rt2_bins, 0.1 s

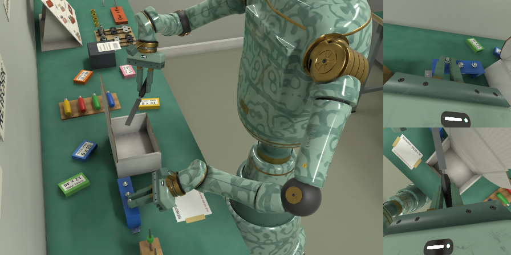R 439 -143 242, 18 30 -94, 86 -52 0, 18. L 544 170 82, 89 -17 -42, -18 -98 1, 13. Base. Camera 616 898 984, -24 -72 -65, -96 29 3

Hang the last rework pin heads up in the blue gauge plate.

0 128 128 128 128 128 128 255 128 128 126 128 128 128 255 128 128 128
